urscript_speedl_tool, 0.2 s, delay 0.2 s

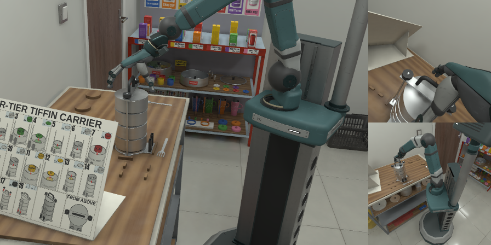R -146 483 1198, -3 99 -16, -100 -2 7, 96, tips 15 -23 117, 21 117 117, 4 118 119. Base. Camera 1620, 3 45 90, 100 -6 0

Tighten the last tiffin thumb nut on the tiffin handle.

speedl(in_tool([0.063, 0.004, -0.108, 0.01, 0.00, -0.09]), a=5)
rq_move(0)
set_thumb([0.000, 0.000, 0.000])
set_index([0.000, 0.000, 0.000])
set_middle([0.000, 0.000, 0.000])
set_base([0.000, 0.000, 0.00])
